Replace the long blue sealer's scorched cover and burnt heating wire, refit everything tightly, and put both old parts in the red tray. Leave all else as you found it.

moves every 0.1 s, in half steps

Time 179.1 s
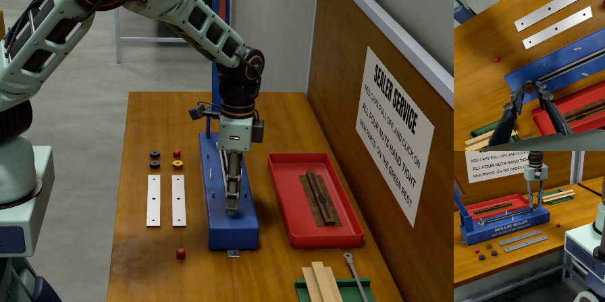C528 R506675534500600500515500599033e454554485

R500500500500598500500
R500498500500608500500
R500500500500610500500
R500500500500610500500
R500500500500610500500
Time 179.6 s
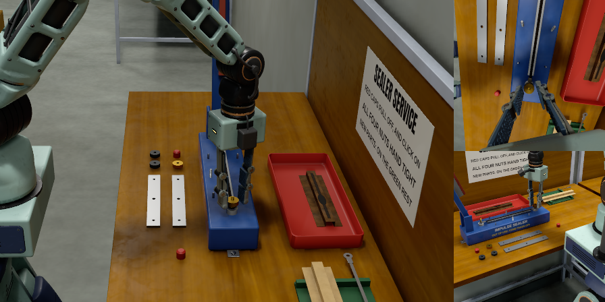C528 R506675534500600500592500539033e451549495

R500500500500610500500
R500500500500612500500
R500498500500610500500
R500498500500610500500
R500500500500608500500
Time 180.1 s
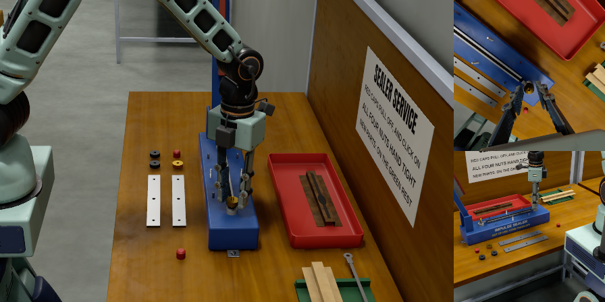C528 R506675534500600500580500440033e448546504

R500500500500610500500
R500500500500608500500
R500500500500608500500
R500500500500608500500e495498518
R500500500500602500500
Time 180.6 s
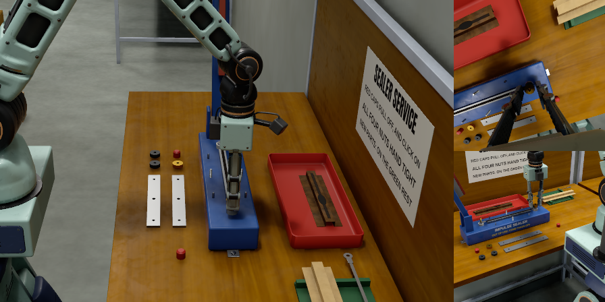C528 R506675534500600500490500401033e446545511

R500500498500564500500
hold
hold
hold
R500502500500482500467
